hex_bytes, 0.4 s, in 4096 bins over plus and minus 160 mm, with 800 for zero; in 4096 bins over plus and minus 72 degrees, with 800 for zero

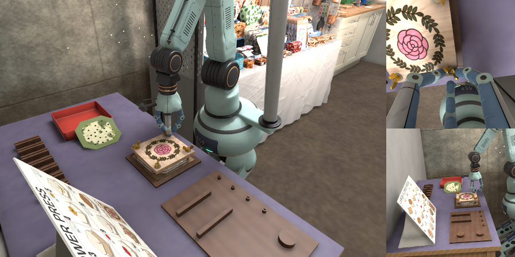R -78 494 749, 0 100 0, -3 0 100, 22, tips 0 -20 146, 17 9 146, -15 9 146. Base. Camera 560, 1 54 84, 100 -1 0

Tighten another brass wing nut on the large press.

80C80E801800800713C558007F380681680A8047EE807805800800800
